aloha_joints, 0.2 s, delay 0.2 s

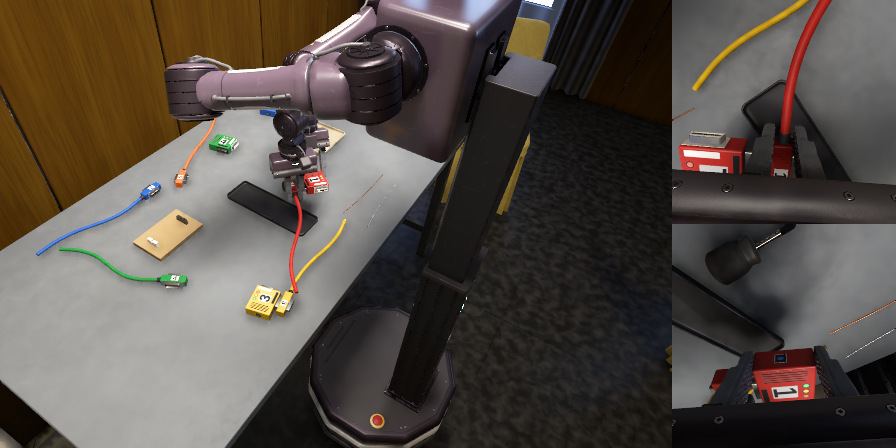R joints 66 28 -100 93 -64 4 12, 337 -21 100, -35 29 -89, -64 -76 0, 59. L joints 78 22 -114 107 -71 -14 136, 319 81 109, -10 8 -99, 64 77 0, 18. Torso joints 930. Base. Camera -207 816 930, 33 -61 -71, -85 -53 6
[1.369, 0.381, -1.988, 1.872, -1.245, -0.236, 2.365, 0.16, 1.154, 0.485, -1.742, 1.619, -1.109, 0.071, 0.209, 0.54, 0.930, 0.000, 0.000, 0.000]

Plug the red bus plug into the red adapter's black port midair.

[1.357, 0.352, -1.981, 1.875, -1.258, -0.241, 2.402, 0.00, 1.154, 0.484, -1.741, 1.617, -1.110, 0.073, 0.208, 0.45, 0.931, 0.000, 0.000, 0.000]
